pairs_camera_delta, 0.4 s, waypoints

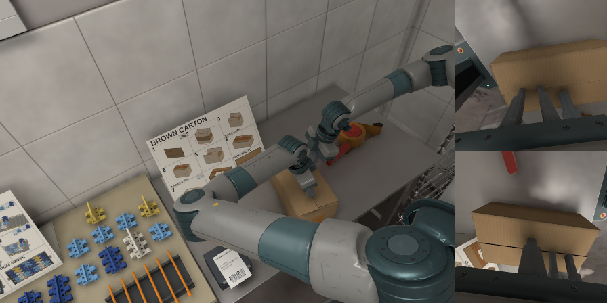R 284 71 1165, -19 71 68, 30 70 -64, 0. L 278 132 1110, 37 53 76, -30 -70 64, 30. Base. Camera 1077, -10 -65 -76

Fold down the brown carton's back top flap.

R: position x=+1 y=+2 z=+2 rotation rx=-0.2 ry=-0.1 rz=+0.1 | L: position x=+7 y=+3 z=+5 rotation rx=+0.1 ry=+0.1 rz=+0.0 | base forward=+0 left=+0 turn_left=+0.0
